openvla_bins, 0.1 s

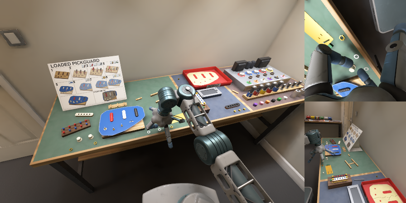R 41 143 747, -8 60 79, -91 29 -31, 21, tips 0 -20 127, 124 0 138, 0 20 128, -124 0 138. Base. Head -3 44. Camera 650, 0 -72 -69

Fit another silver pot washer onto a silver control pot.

128 129 129 128 128 128 33 128 128 128 128 128 128 128 128 128 128 128 128 128 128 128 128 128
